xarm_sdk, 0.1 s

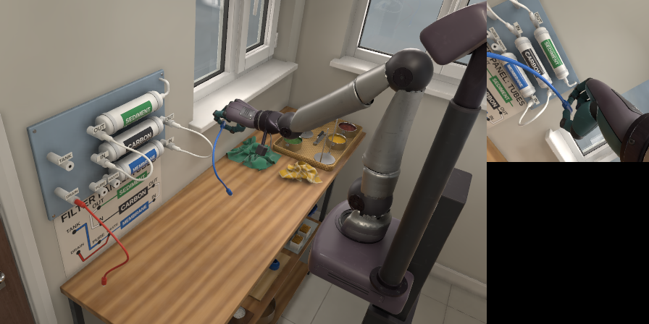R 547 -16 474, 70 -24 -67, 71 36 61, 3, tips 18 33 107, 18 57 109, 6 45 63, -10 42 56, -22 42 51. Camera -39 939 1108, 38 -73 -57, -85 -51 9
arm.set_servo_cartesian([546.7, -15.9, 473.8, 137.9, 25.1, 95.9])
arm.set_gripper_position(27)
arm.move_thumb(17.8, 32.8, 107.3)
arm.move_index(18.5, 56.9, 108.9)
arm.move_middle(6.4, 44.7, 63.2)
arm.move_ring(-10.1, 42.4, 56.0)
arm.move_little(-21.7, 41.8, 51.3)

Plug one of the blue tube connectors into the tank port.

arm.set_servo_cartesian([565.5, 40.0, 508.7, 136.1, 25.8, 106.7])
arm.set_gripper_position(0)
arm.move_thumb(19.9, 54.4, 93.5)
arm.move_index(23.4, 35.5, 93.5)
arm.move_middle(6.4, 44.8, 63.1)
arm.move_ring(-10.2, 42.6, 55.7)
arm.move_little(-21.0, 40.9, 52.2)
